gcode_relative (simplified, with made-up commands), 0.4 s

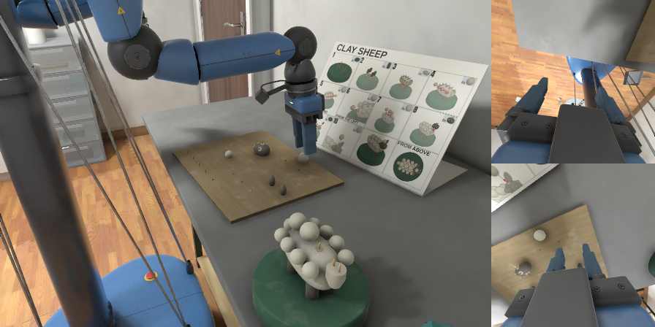R 468 -262 95, 8 -7 -99, -11 -99 6, 37. L 177 216 201, -7 0 -100, 0 -100 0, 94. Base. Camera 59 -916 454, 32 82 -47, 92 -38 -4

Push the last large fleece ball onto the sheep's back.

T1 G91 G1 X32.4 Y57.9 Z-21.9 A2.9 B4.1 C9.8 S36.5
